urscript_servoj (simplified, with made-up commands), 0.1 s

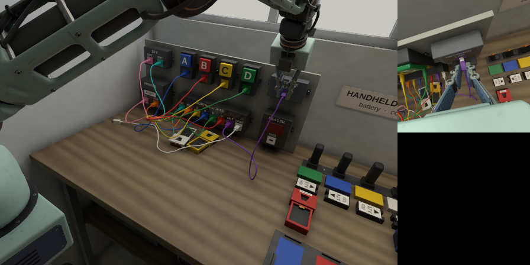R joints 45 53 43 58 -27 51 -13, 738 -268 1057, 48 1 -88, 2 -100 0, 14. Torso joints 365. Base. Camera -10 -394 1307, 75 42 -52, 53 -84 8
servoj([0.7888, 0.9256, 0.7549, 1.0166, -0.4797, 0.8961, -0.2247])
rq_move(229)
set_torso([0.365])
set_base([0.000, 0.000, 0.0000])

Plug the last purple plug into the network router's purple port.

servoj([0.7752, 0.9421, 0.7532, 0.9877, -0.4798, 0.8986, -0.2283])
rq_move(255)
